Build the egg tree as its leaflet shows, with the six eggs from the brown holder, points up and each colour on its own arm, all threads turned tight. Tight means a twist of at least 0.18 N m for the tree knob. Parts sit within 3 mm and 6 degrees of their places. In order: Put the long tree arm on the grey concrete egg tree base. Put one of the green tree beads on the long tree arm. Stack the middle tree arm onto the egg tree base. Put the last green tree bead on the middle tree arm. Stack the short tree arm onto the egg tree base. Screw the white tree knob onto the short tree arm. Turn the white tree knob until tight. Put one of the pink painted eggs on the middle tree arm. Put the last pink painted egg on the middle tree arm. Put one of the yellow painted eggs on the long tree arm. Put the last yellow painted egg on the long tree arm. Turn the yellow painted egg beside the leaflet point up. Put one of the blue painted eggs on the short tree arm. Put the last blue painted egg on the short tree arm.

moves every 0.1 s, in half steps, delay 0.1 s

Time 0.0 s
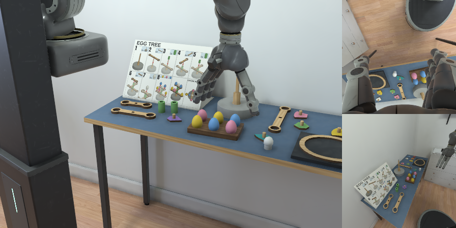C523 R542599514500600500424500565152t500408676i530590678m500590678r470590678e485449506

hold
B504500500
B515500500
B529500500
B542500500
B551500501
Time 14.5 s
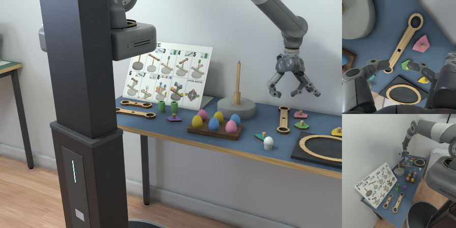C523 R620636622500600500599500511042t500465658i530622659m500530660r470623658e543510600

R500538500500556500500t500501500i500504496r500503497
R500550500498544499500i500503497m500503501r500503497
R500562500498524499500t500502499r500504496
R500564500501506498500i500503497r500505496
R501550498i500503497
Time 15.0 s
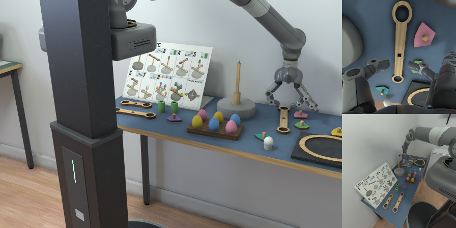C523 R620649623499600499596501472042t500466658i530620661m500531660r470621660e542522602

R500530500r500503497
R499514502i500503497
R500504500i500503497
Ri500503497
Ri500503497
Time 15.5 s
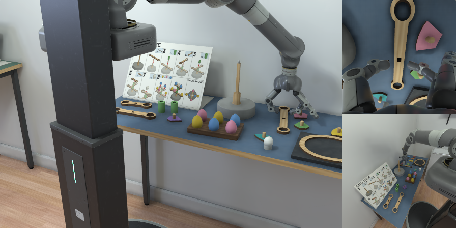C523 R620655623500600500596500473041t500466658i530618663m500531660r470625657e543528601

hold
hold
R500516500
R500530500500502500500i500506495
R501538498
R503532499
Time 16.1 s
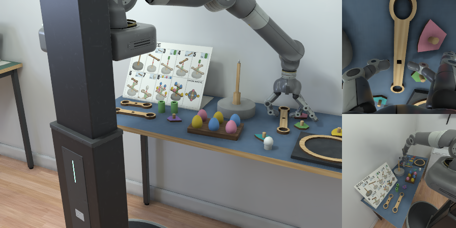C523 R620660622500600500596500472041t500466658i530617664m500531660r470625657e543532600

R501520498i500505496
R502506501i500505496
Ri500504496
Ri500504496
Rt500505500m500496500
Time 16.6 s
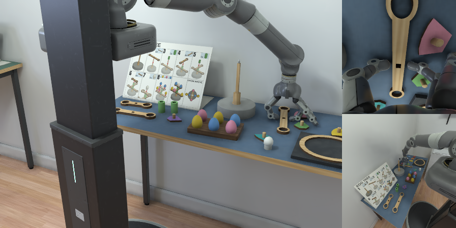C523 R620663622500600500596500472041t500466658i530622659m500531660r470625657e543537599

Rt500512500m500489500
Rt500503499i500499501m500497499r500499501
Rt500504499i500494505m500495498r500493506
Rt500503498i500493506m500494497
Ri500492506r500492506
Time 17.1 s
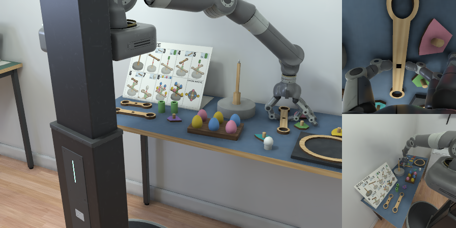C523 R620663623500600500596500472028t500473657i530622659m500524659r470621660e543538599

Rt500505498i500492506m500494498r500492506
Ri500492506m500494498r500492506
Rt500505499i500492506m500493498r500492506
R497500501i500492505r500492505
R496484500i500492505r500492505
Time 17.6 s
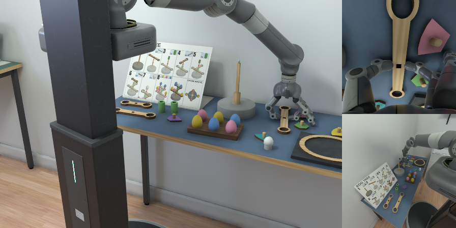C523 R621663622501600500596499472025t500474657i530615665m500523659r470615665e543537600

R496462500501502503500t500505498i500492505m500492497r500492505
R493430500501512503500i500492505r500492505
R486408500501524503500i500492505r500492505
R471400501501538503500i500492505r500492505e476392530
R458404500499548502500i500491504r500491504
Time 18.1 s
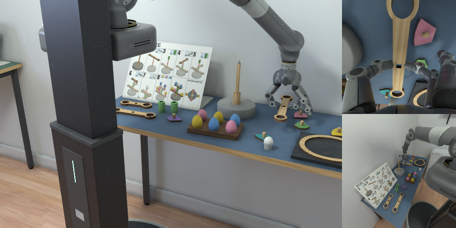C523 R618647622500600500592500460025t500474658i530603672m500523659r470603672e542521603

R446412499499554502500
R437418499499558502500
R436424497499560502500
R436430500499560502500
R436436500499560502500
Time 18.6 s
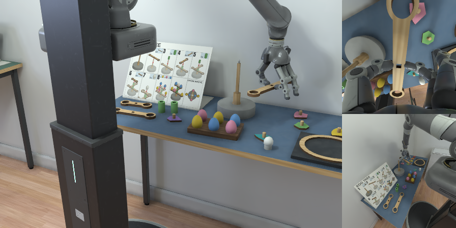C523 R602624622501600501559500419025t500474658i530595676m500523659r470595676e530492612

R433438501499560502500
R431438504499560502500
R432438511499560502500
R430438518499560502500
R429436527499560502500
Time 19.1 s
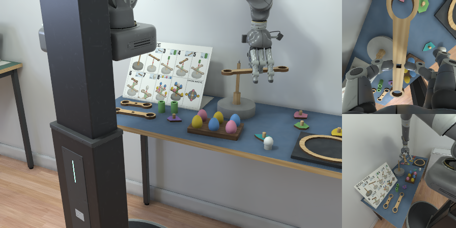C523 R584607624501600501506501400025t500474658i530595676m500523659r470595676e512474619

R433442543499554502500
R438452558499548502500
R449468560499538502500
R460484553499528502500
R478504531499516502500
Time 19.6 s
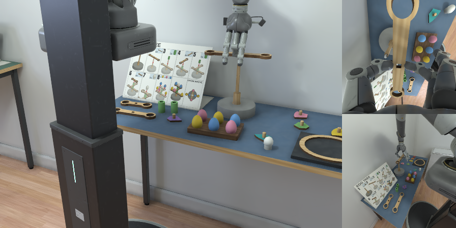C523 R567595637500600500462501408025t500474658i530595676m500523659r470595676e490466626

R493518512
R501516503
hold
hold
hold
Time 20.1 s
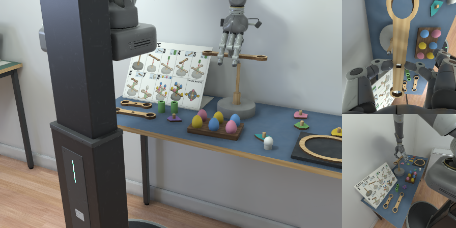C523 R566597640500600500458500409025t500474658i530595676m500523659r470595676e488468629

hold
R516502512501504498500
R530506524503506499500
R532512525503506499500
R528514520501506498500
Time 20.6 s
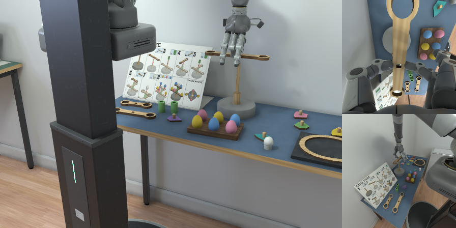C523 R570598643500600501455501411025t500474658i530595676m500523659r470595676e490471630

R514516511
R503520502
R500526500
R501526498
R501522498
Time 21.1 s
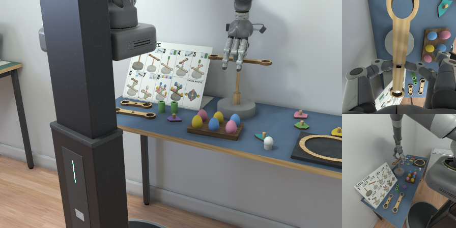C523 R572604645501600501453501412025t500474658i530595676m500523659r470595676e493476632

R498518499
R499522502
R500526500
R500518500500494500500
R500504500502486501500
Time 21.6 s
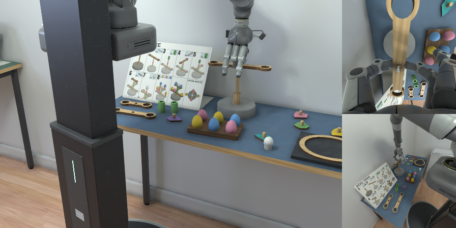C523 R573611645501600501454501411025t500474657i530595676m500523659r470595676e495480634

R500498500502484501500
R500498500500486500500
R499500502500490500500
hold
hold
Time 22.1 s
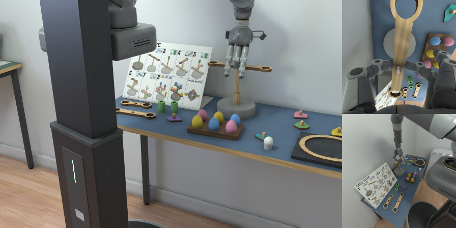C523 R573611645500600502464502407025t500474657i530595676m500523659r470595676e497479632

hold
hold
R498500499498512499500
R498502499500524500500
R498512499505518510500
R501524498511506524500
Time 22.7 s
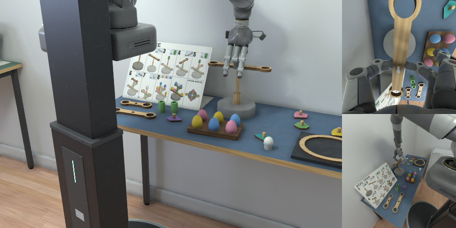C523 R572611645500600502456502410025t500474657i530595676m500523659r470595676e496480633

R501532498515500528500
R500532500515498528500
R500528500515498528500
R500528500515500528500
R501530498515500528500
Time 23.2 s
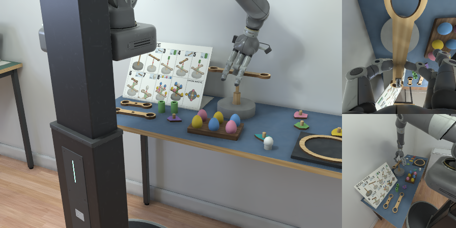C523 R572618646476596514454501411025t500474657i530595676m500523659r470595676e514488626

R501530498514500527500
R500530500515500526500
R498532499515500526500
R498540499511500516500
R500548500
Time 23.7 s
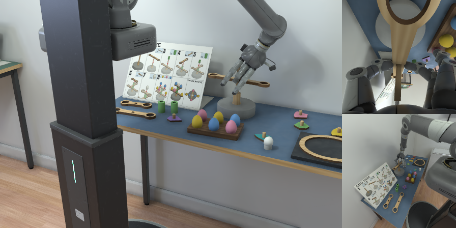C523 R571626646453584525454501411025t500474657i530595676m500523659r470595676e530503616

R498552499500500500500
R498550499i500499501m500493498r500499501
R500536500m500493497
R500518500t500505498m500492497
Rt500505499
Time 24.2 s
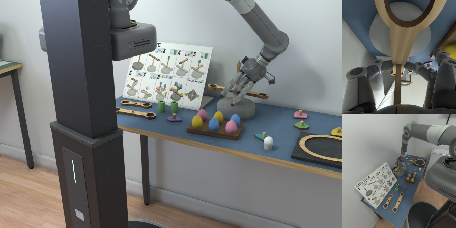C523 R571639646450582527454501411024t500475657i530595676m500523659r470595676e534515614

hold
hold
Rt500502500m500495499
Rt500500499m500499500
Rt500498500m500501500
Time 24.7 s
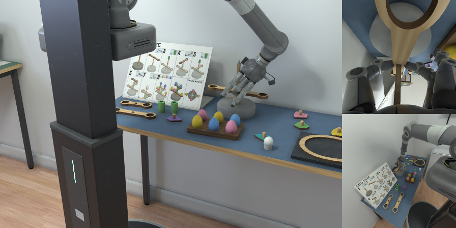C523 R571639646451583527454502411025t500475657i530594676m500523660r470594677e534515614

Rt500497500m500503500
Rt500496501m500504500
Rt500493502i500509496m500506500r500509496
Rt500494501i500517491r500519490
Rt500496500i500517491r500519489
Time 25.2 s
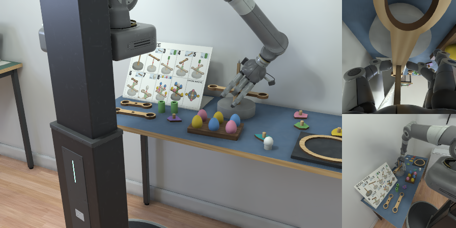C523 R571639646451583527454501411036t500469658i530599675m500529660r470599675e534515614

Ri500516489r500515490
R505492496t500498500i500514490m500502500r500512491
R514476492i500511491r500510492
R521454489i500508494r500507494
R521430489
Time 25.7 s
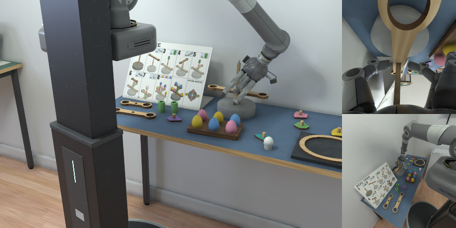C523 R573636645451583527454502411042t500466657i530622660m500532660r470622659e534514614

R502418497500498500500r500503497
R470418514500496500500
R440426528499494502500i500502498
R425436538499492502500r500504496
R417448538497492501500
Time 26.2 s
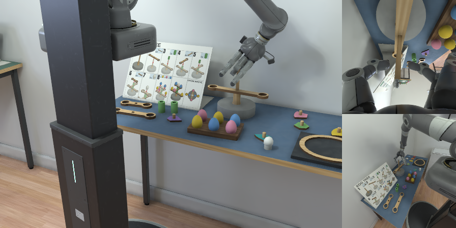C523 R567615648451583526456502410043t500466657i530623659m500532660r470622659e528496615

R411456536497492501500
R405464531499492502500
R402474521500492500500
R398486512500492500500
R396494504497490501500
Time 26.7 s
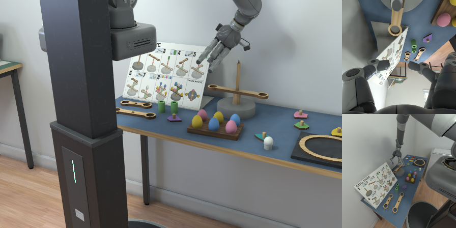C523 R541605656450584522463502407043t500466657i530623659m500532660r470622659e511478622

R396502496497490501500e441466515
R398508490500492500500
R398516486500492500500
R400522482497490501500
R407534482497490501500
